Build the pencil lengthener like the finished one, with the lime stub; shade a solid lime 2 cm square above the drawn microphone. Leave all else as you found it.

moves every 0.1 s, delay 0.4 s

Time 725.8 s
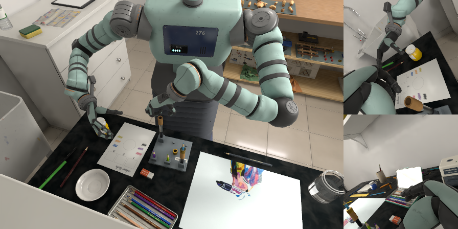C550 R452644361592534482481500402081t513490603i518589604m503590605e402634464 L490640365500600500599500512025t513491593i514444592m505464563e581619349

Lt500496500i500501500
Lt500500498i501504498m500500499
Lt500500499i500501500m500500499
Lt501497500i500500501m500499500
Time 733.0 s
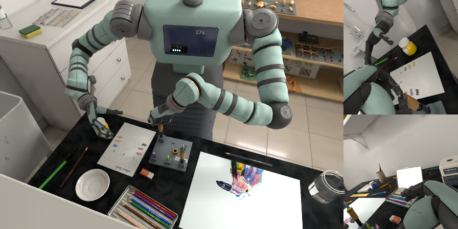C550 R452644361592534482481500402081t513490603i518589604m503590605e402634464 L490652365500600500599500512002t515471588i515451589m505463559e583628354

L502507500509500501500e504510506
L502509500508500501500t501494499i500505499m500500498e503510506
L501510500505500500500e503508505
L501509500503500500500t501493498i500506498m500500498
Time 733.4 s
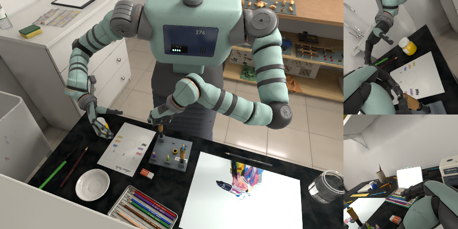C550 R452644362592534482481500402081t513490603i518589604m503590605e402634464 L490652365500600501599500512002t515471588i516451589m505463557e583628354

L501509501
L501509501
L501510501m500499499
hold
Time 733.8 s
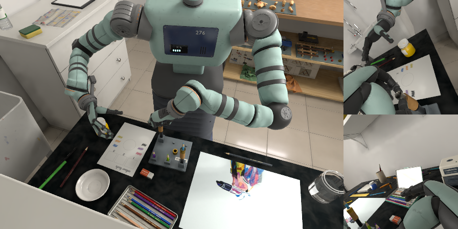C550 R452644361592534482481500402081t513490603i518589604m503590605e402634464 L490655365499599511599500512001t514471588i515451589m505463555e584631356

hold
L501504500
L502499501499500499500
L501496501497500499500
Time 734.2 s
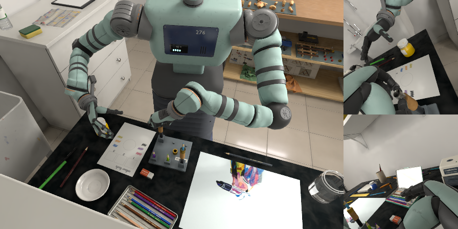C550 R452644362592534482481500402081t513490603i518589604m503590605e402634464 L490655365498599512599501511002t514471587i516450589m505463554e584632357

L501494501495500499500t501495499i501505499
L501495502496500500500t500499499i500502499
Lt500501499i500499499
L501498501t500502499i500498499
